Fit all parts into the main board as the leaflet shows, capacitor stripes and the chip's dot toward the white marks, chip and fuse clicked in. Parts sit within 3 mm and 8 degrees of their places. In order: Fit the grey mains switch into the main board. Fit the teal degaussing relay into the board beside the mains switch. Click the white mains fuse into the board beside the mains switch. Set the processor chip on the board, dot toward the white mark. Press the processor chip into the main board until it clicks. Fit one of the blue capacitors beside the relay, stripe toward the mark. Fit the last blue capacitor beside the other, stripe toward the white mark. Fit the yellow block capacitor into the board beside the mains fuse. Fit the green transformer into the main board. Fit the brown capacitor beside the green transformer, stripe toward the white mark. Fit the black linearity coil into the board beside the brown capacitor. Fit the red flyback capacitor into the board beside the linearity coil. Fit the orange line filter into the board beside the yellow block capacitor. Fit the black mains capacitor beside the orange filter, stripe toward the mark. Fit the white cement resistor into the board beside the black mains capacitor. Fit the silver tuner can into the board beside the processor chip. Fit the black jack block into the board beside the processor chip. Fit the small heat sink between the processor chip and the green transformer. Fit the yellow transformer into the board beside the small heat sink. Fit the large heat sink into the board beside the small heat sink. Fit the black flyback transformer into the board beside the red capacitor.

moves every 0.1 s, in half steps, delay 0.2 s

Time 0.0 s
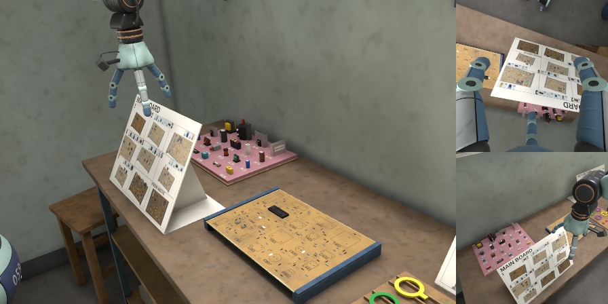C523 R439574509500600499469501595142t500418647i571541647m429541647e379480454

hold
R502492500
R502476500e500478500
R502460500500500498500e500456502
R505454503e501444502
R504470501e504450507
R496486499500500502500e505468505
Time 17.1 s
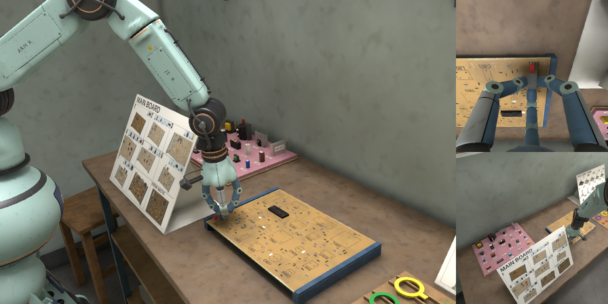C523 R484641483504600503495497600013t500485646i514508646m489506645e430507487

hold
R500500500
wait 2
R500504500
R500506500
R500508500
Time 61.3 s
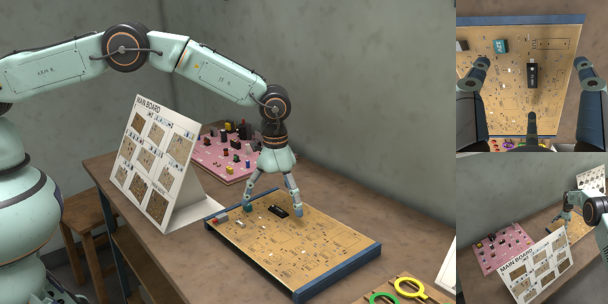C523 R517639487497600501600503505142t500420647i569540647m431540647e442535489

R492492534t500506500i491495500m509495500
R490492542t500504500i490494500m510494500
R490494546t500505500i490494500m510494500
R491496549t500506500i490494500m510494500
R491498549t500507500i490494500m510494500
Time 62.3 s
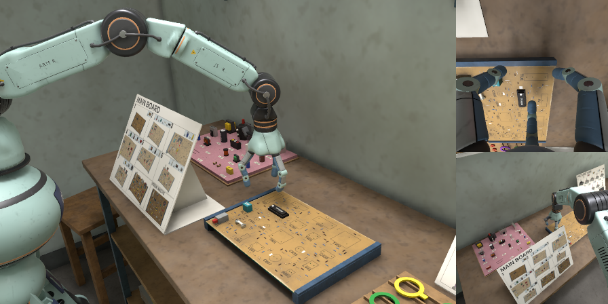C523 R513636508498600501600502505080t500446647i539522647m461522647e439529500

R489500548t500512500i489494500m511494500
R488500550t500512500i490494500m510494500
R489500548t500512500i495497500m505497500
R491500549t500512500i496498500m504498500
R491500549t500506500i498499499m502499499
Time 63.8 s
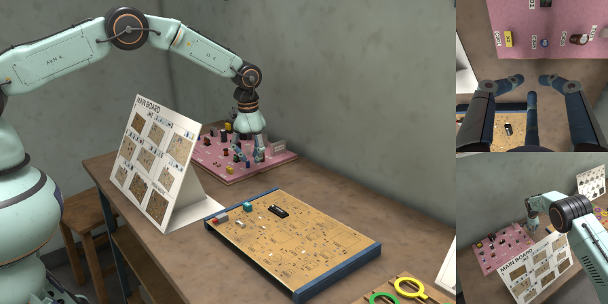C523 R505636548500600500600500504029t500476647i519511647m482511647e434529522

R490506542
R492506538
R494508530
R496512522
R498516513
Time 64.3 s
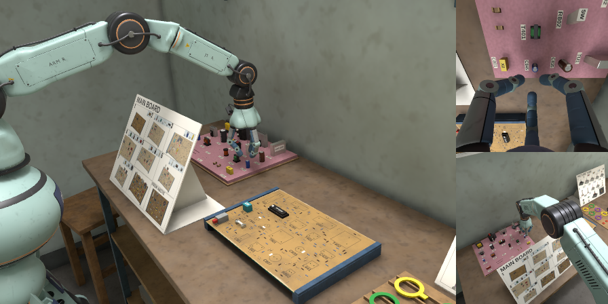C523 R502637561499600500600501504030t500477647i520512647m480511646e433533528

R501518503
R500514500
R500508500
R500504500
hold
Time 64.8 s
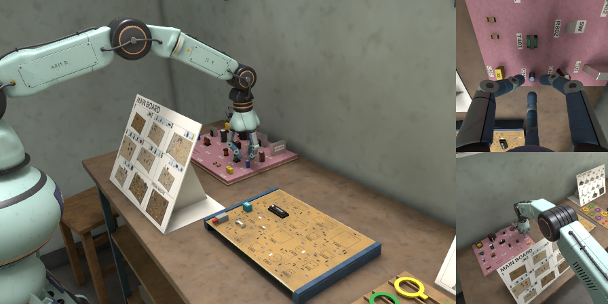C523 R501641564499600500600501504030t500477647i520512647m480512646e433537530

hold
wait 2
R500514500t500505500i496497500m504498500
R500526500498500499500
R500526500t500505500i496497500m504498500
R500520500t500505500i495498500m504497500
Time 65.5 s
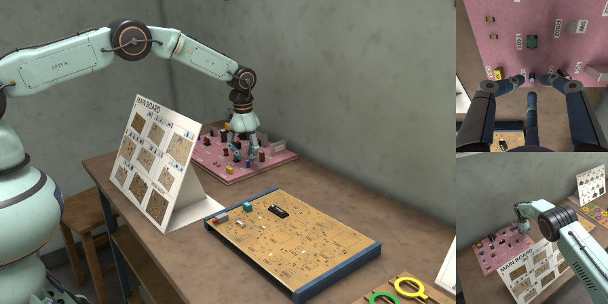C523 R501643564499600500600501504029t500478647i519511647m481511646e433538530

Rt500505500i495498500m504497500
R500504500t500505500i495498500m504497500
R500500500t500505500i495497500m504498500
Rt500505500i495497500m504498500
Rt500501499i499499499m501500499
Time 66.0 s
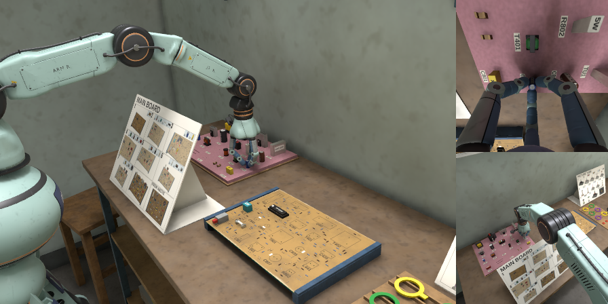C523 R501647564500600499600500504013t500487647i513508647m487507647e433541530

Rt500504497i494496496m505497497
Rt500508495i489494493m510494494
Rt500510495i487492492m513493493
Rm512493493
Rt500506497i491495495m508496496
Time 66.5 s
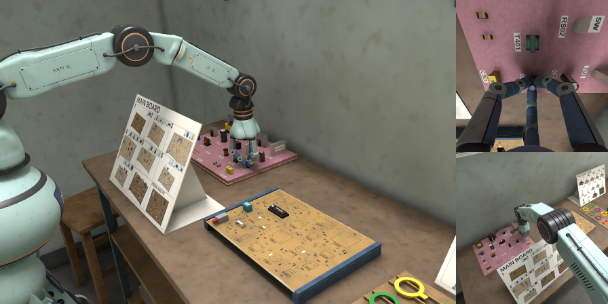C523 R501647564500600499600500504009t500489646i511507647m489506646e433541530

hold
hold
R501482498500504500500
R504462493500510500500
R513452469500526500500
R523454440500540500500
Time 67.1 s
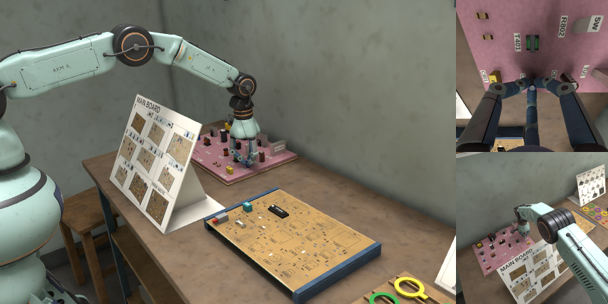C523 R501646563500600499600500503008t500489646i511506646m489506646e433540530

R528464418500548500500
R528476404500552500500
R522486402500552500500
R517492399499552502500
R511496398500552500500
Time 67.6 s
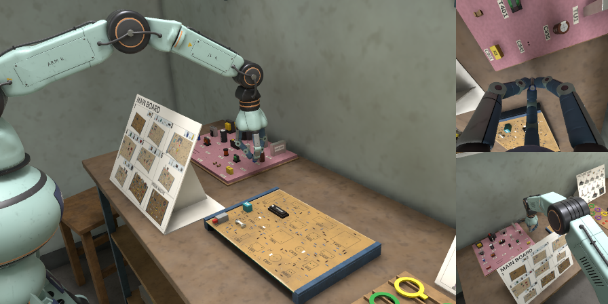C523 R507635547500600500594500467008t500489646i511506646m489506646e435531521

R505498397500552500500
R500498397500552500500
R496500397498552499500
R490502399498552499500
R488502400500550500500
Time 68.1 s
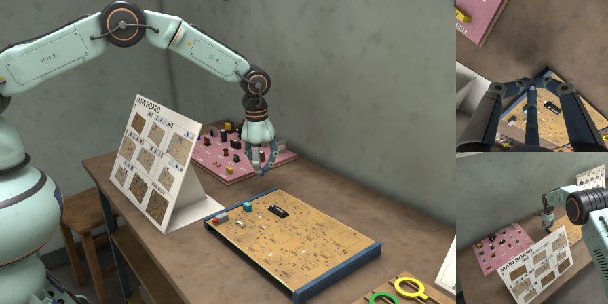C523 R510634519500600500567500426008t500489646i511506646m489506646e437524506

R483504400500550500500
R480506401500550500500
R480510414500544500500
R482516433499536502500
R490522462497522501500
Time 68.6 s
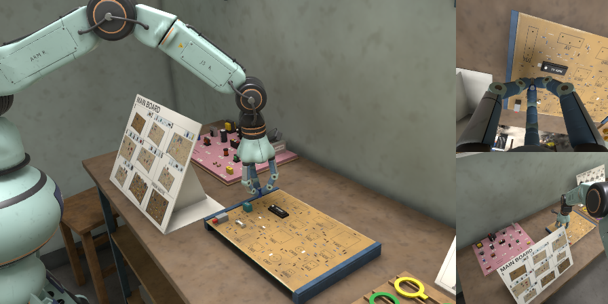C523 R506635491500600500524500403008t500489646i511506646m489506646e436519492

R497526487
R500518500500502500500
hold
hold
hold
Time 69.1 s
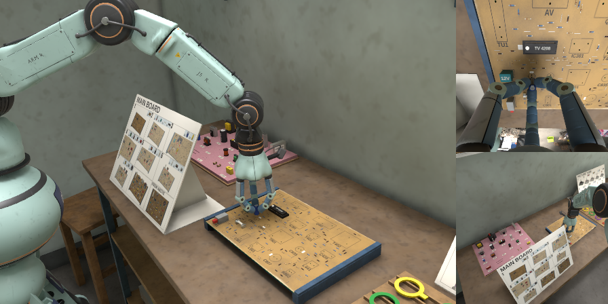C523 R504640482500600500507500400008t500489646i511506646m489506646e437521487

hold
R500502500497500501500
R501506503496500504500
R502510505495500506500
R503510504496500504500
R502508501
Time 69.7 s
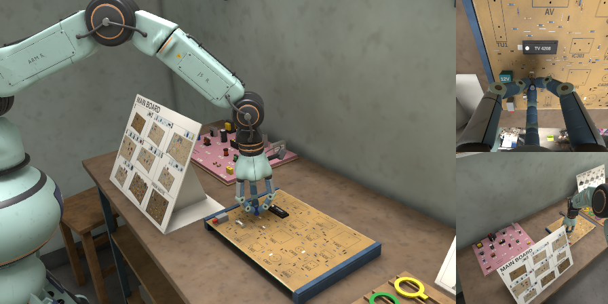C523 R504641482499600498506498400008t500489646i511506646m489506646e438522488

R500506500
R500508500
R500508500
R500508500
hold
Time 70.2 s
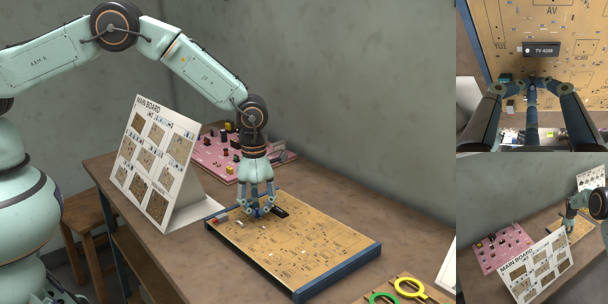C523 R504643482497600496506496400008t500489646i511506646m489506646e439525489

R500502500
hold
Ri491494495m508495495
hold
Rt500503499i496497498m504498498
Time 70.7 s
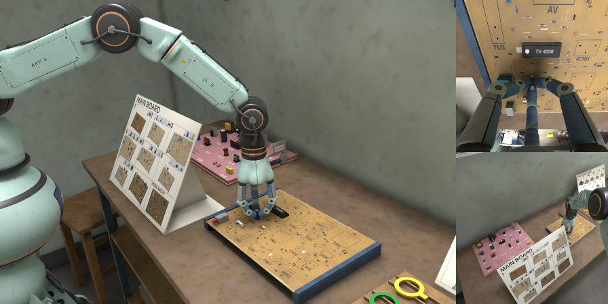C523 R504644482497600496507496400008t500489646i511507646m489506646e439525489

Rt500499500i500501500m500501500
Rt500497500i502502500m498501500
Rt500495500i504502500m496502500
Rt500490500i509505500m491505500
Ri508504500m493505500
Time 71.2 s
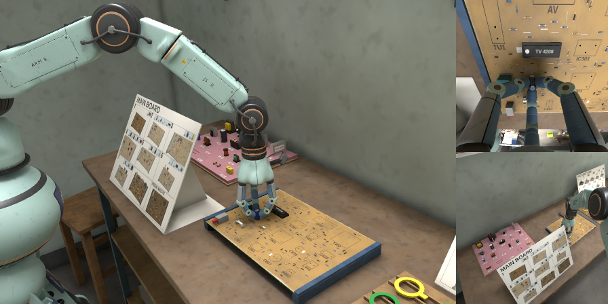C523 R504644482497600496507496400012t500487646i512508647m487507646e439525489

Ri505503500m495503500
hold
hold
hold
R499484502
R497464505
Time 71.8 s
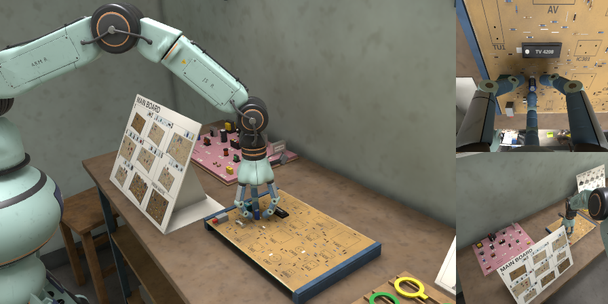C523 R504644482497600496507496400030t500477646i520512647m480511646e439525489

R488462532
R479470568501500498500
R472482591
R469490598503500499500
R468496600503500499500
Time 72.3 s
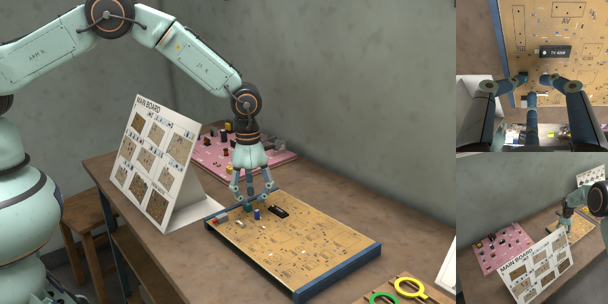C523 R501636492498600497507497400030t500477646i520512647m480511646e436518493

R470496599
R469498603503502499500
R469500603504502497500
R468500600
R468500600503500499500
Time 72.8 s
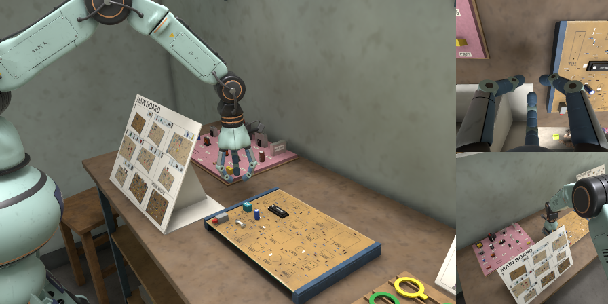C523 R492635520499600498506498400030t500477646i520512647m480511646e431512507

R468500600504500497500
R467500602
R469500603503500499500
R469500601503500499500
R468500600504500497500
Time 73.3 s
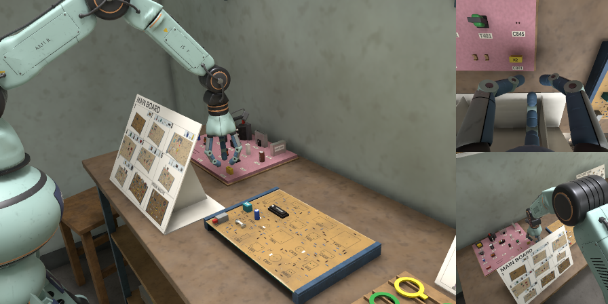C523 R483635548501600499506499400030t500477646i520512647m480511646e426511522

R468500600
R468500600503502499500
R469500601
R469500601502500496500
R468500600
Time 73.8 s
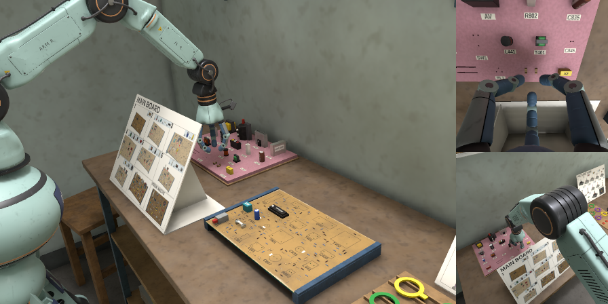C523 R475635575503600501505501400030t500477646i520512647m480511646e420514536

R467500602504500497500
R469500601
R469500601503500499500
R468502600504500497500
R468504600
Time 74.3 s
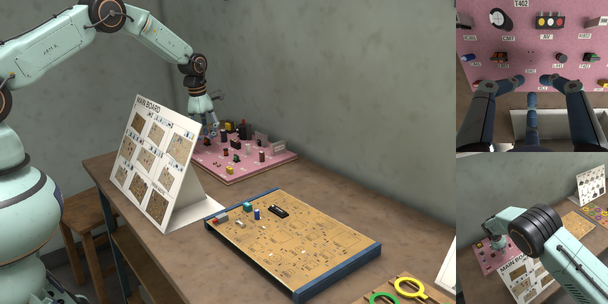C523 R466635603505600502505502400030t500477646i520512647m480511646e414521549

R469506598
R472510591503502499500
R476514580504502497500
R484520550
R494526521
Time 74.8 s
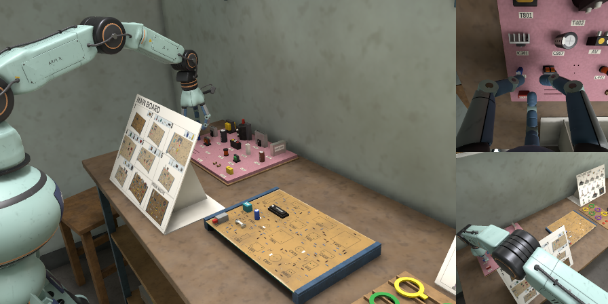C523 R458637629507600504504503400030t500477646i520512647m480511646e407537561

R500520504
hold
hold
hold
hold
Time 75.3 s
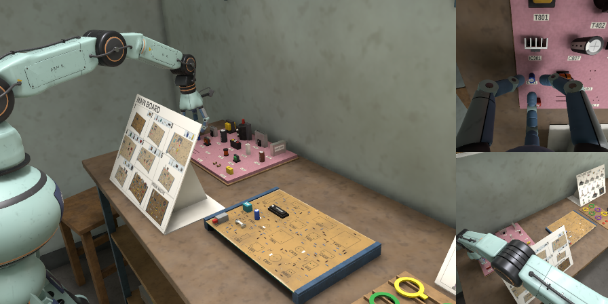C523 R456641634507600504504504400030t500477646i520512647m480511646e405547565

R502514501t500504500i496497500m503498500
R503528504500498500500
R502530501t500504500i496497500m503498500
R502522501t500504500i496497500m504498500
Rt500504500i496497500
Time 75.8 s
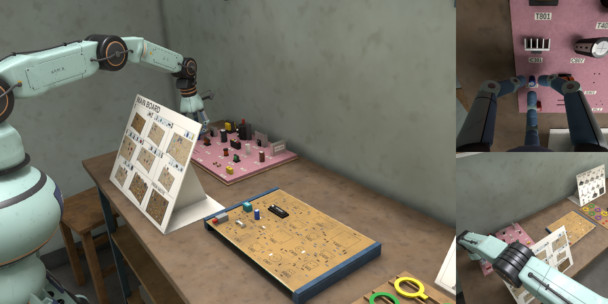C523 R457645634507600504505504400024t500481646i517510647m482510646e405550565

R500504500t500504500i495498500m504498500
Rt500504500i495498500m504498500
Rt500504500i495498500
Rt500504500i495497500m504498500
Rt500501499i497498498m502499499
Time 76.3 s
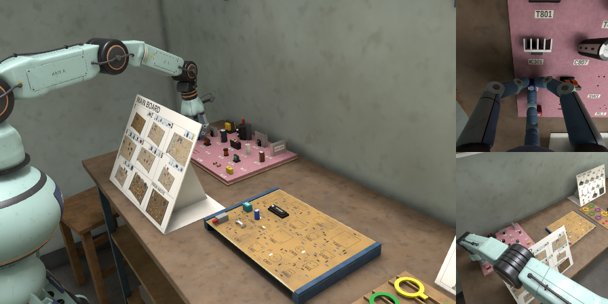C523 R457647634507600504505504400012t500486646i511507647m487508646e406553565

Rt500504497i493496495m506496496
Rt500508495i489493492m511494493
Rt500510495i488493492m512494493
Rt500509496i489493493m511494494
hold
hold
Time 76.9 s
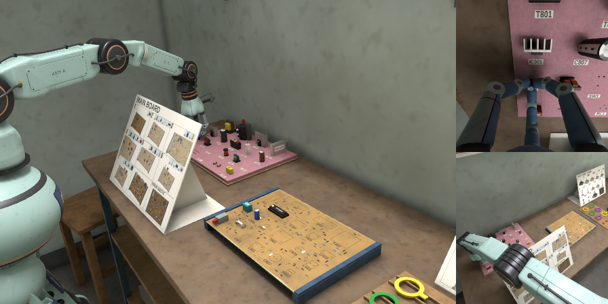C523 R457647634507600504505504400008t500488646i509505646m488506646e406553565

R500480500500498500500i489494494
R504458493500494500500
R513444469500486500500
R526446439499478502500
R537462418499474502500
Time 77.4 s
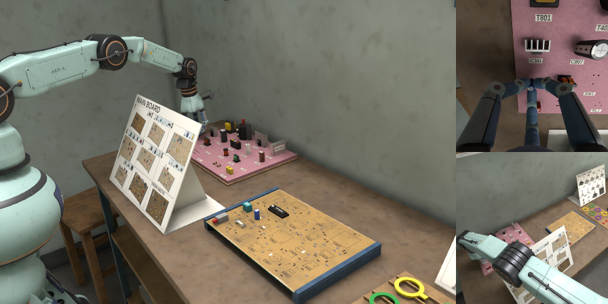C523 R457643634508600505507504400008t500488646i509505646m488507646e406548564

R542480407497472501500
R543492401497472501500
R543498401497472501500
R542500403497472501500
R542500403497472501500
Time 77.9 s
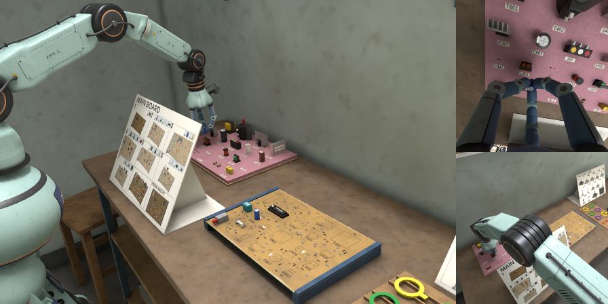C523 R467634612506600506530504405008t500488646i509505646m488507646e412527553

R543500401500472500500
R543500401500472500500
R542500398497472501500
R540500402497472501500
R541500400498472499500
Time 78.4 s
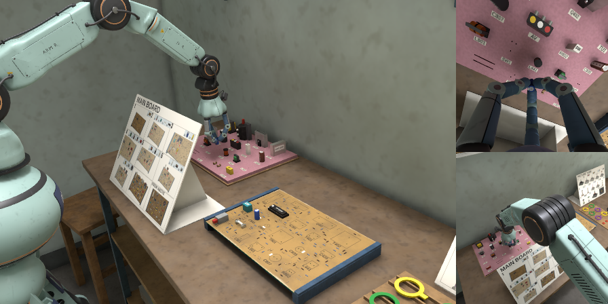C523 R478634585504600507555504416008t500488646i509505646m488507646e420519539

R539502399498472499500
R540500402500472500500
R539500401499472502500
R539500399497472501500
R538500398498472499500
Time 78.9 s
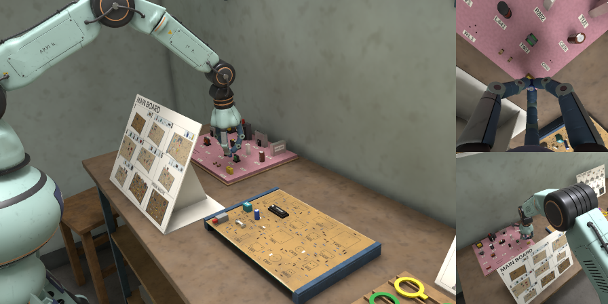C523 R489634557502600507575503434008t500488646i509505646m488507646e427516525

R536500397500472500500
R535500399500472500500
R535500399500472500500
R532500400500472500500
R530500396500472500500
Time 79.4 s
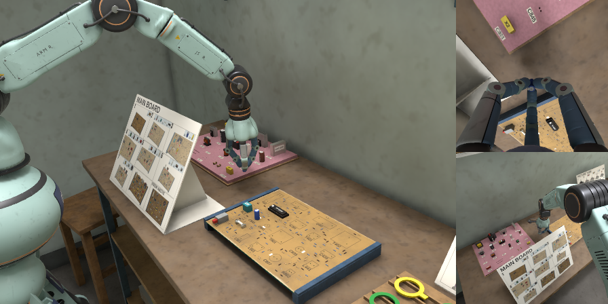C523 R500634529499600507590504456008t500488646i509505646m488507646e433517510

R530500396498472499500
R527500397498472499500
R523500395500472500500
R517502394500472500500
R511504398500474500500
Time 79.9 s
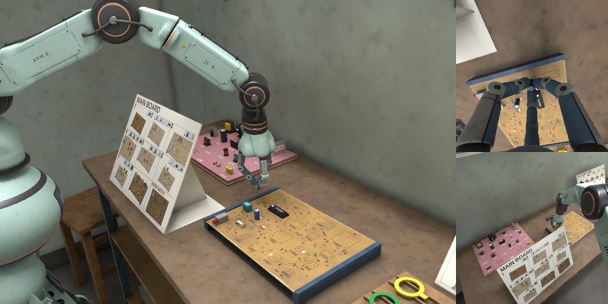C523 R508634501497600507598504481008t500488646i509505646m488507646e437522495

R501510409500478500500i490493494m510493494
R493518425500482500500
R493524456500488500500
R497528483500494500500
R501520498
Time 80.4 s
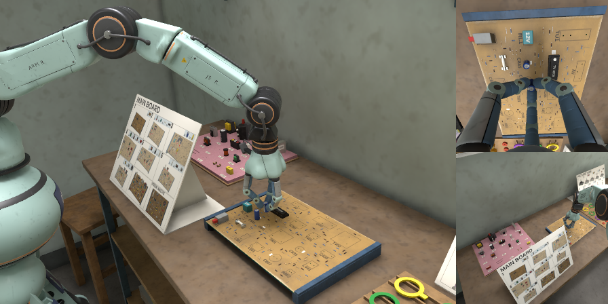C523 R509636476495600508600504504008t500488646i509505646m488506646e439527481

hold
R499500502
hold
hold
hold
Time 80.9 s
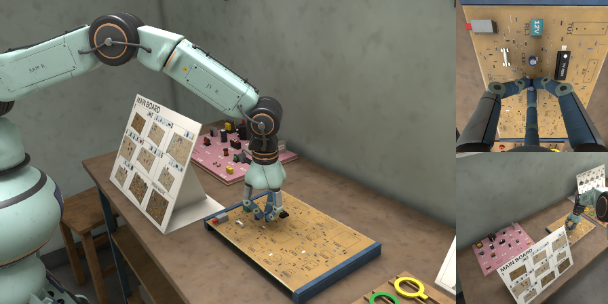C523 R509640474495600507600504507008t500488646i509505646m488506646e440530480

R499502502498500499500
R500506504492500498500
R499510506489500499500
R500510504
R502508501
R500506500
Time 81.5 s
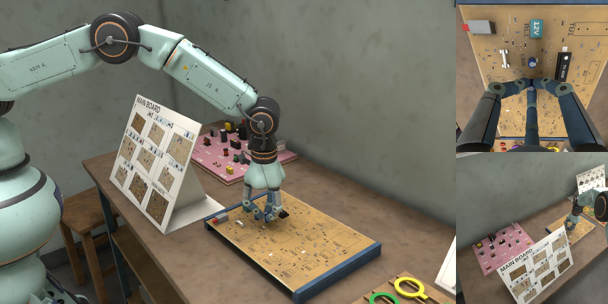C523 R509641474496600503600504507008t500488646i509505646m488506646e440529482

R500506500
R500506500
R500508500
hold
hold
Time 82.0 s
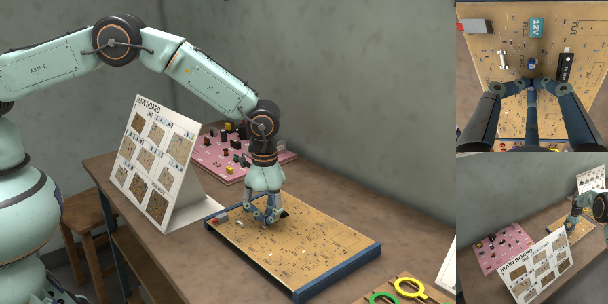C523 R509643474496600502600504507008t500488646i509505646m488506646e440531482

hold
Rt500506497i493496496m507495496
Rt500502499i498499499m502498499
Rt500499500i501501500m499501500
Rt500497500i503502500m497502500
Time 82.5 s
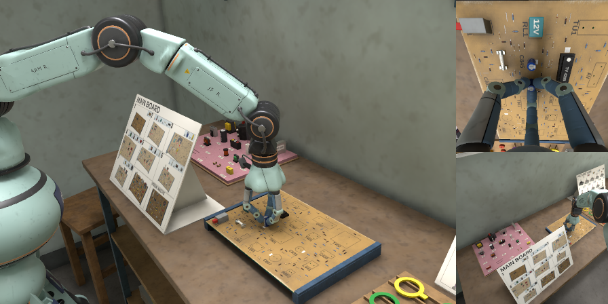C523 R509644474496600502600504507008t500488646i509505646m488506646e440531482

Rt500494500i506503500m496503500
Rt500489500i511506500m490505500
Rt500492500i509505500m493504500
Rm496502500
Rm499501501
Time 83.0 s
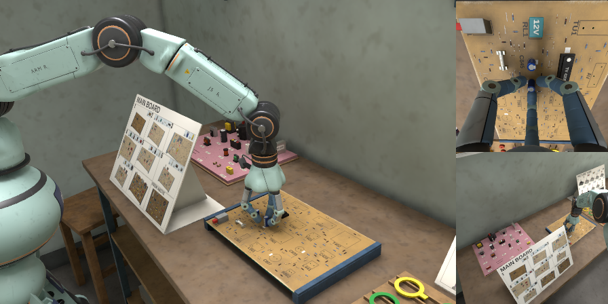C523 R509644474496600502600504507025t500479646i517510646m481510646e440531482

hold
Rt500500501
hold
R500494500
R500478500
R498464508
R489468539
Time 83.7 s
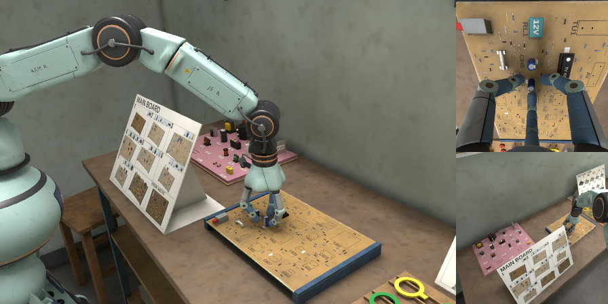C523 R509643474496600502600504507032t500477647i521512646m479512647e440531482

R480478571
R476488589498500499500
R474494597
R475496599501502498500
R475498599501502498500
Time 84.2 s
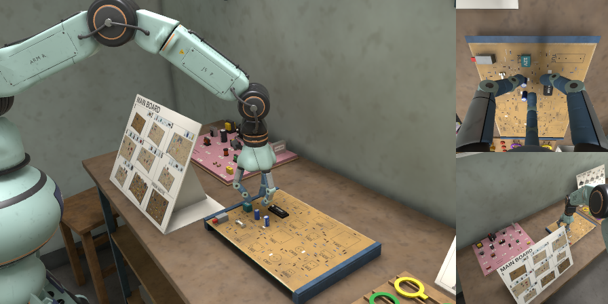C523 R505636490497600501600503507032t500477647i521512646m479512647e438522489

R474500597
R474498597500500500500
R474500597
R475500599501502498500
R475502599499502497500
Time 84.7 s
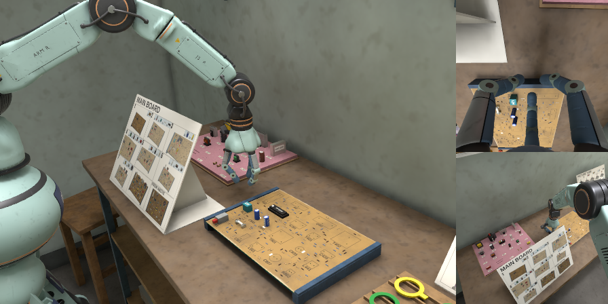C523 R498636517498600501600502506032t500477647i521512646m479512647e434516504

R473502598
R473506598
R476508593
R480514580501500498500
R485520562
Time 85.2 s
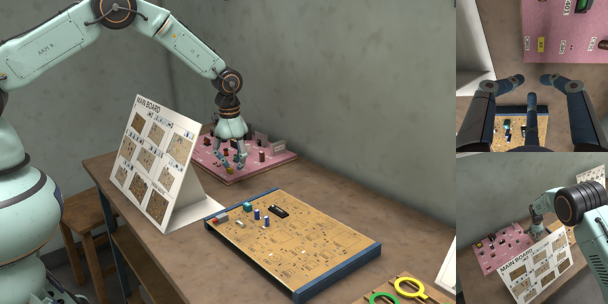C523 R491637544499600500600501505032t500477647i521512646m479512647e430516519

R490526533
R497526510
hold
R501504498
R500500500
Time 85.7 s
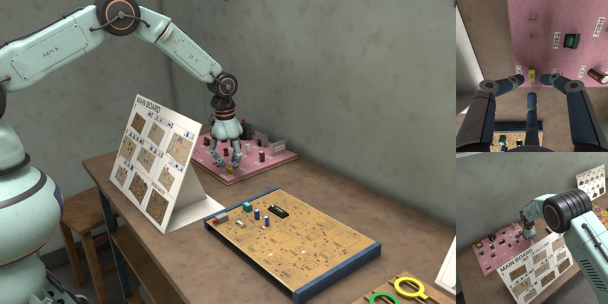C523 R488643554500600500600500505032t500477647i521512646m479512647e429521527

hold
hold
R500502500t500502500m501499500
R500512500499502502500t500512500i491494501m511494500
R498522499
R498524499t500506500i490494500
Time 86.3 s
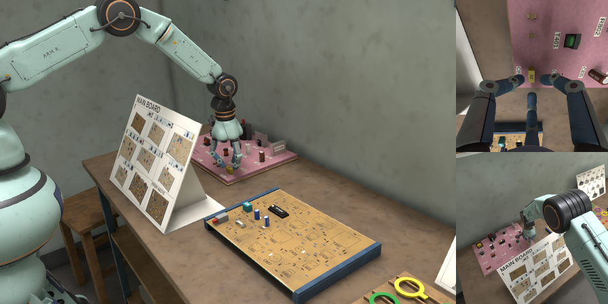C523 R488643554500600500600500505031t500478647i520512646m479512647e429522527

R498520499t500504499m505497499
Rt500504498i496497497m503498498
Rt500509496i493495495m506496496
Rt500509496i493493495m507496496
hold
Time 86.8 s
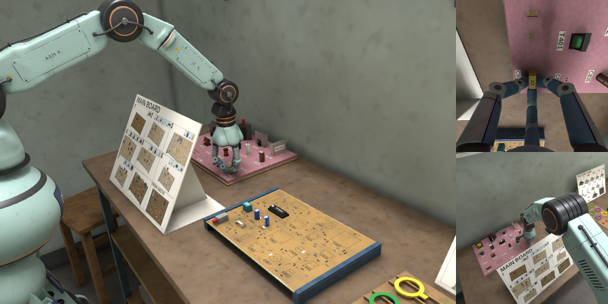C523 R488648554499600500600501504010t500487647i512508647m490506646e430525527

Rt500505497i496494497m503498498
hold
hold
hold
hold
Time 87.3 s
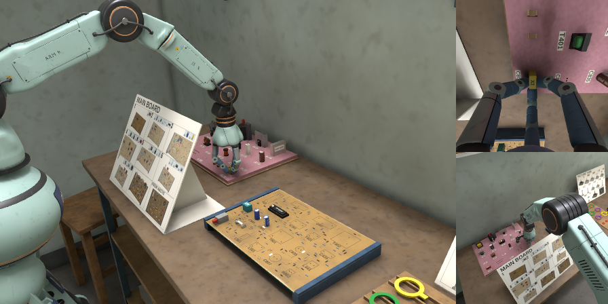C523 R488648554499600500600501504009t500487646i512508647m491505645e430525527

R500482500499496502500
R502460496500490500500
R513438478500476500500
R524432452500462500500
R536448428500456500500t500507498i496493497m502498499
R541470413500454500500t500507497i495492496m503497498
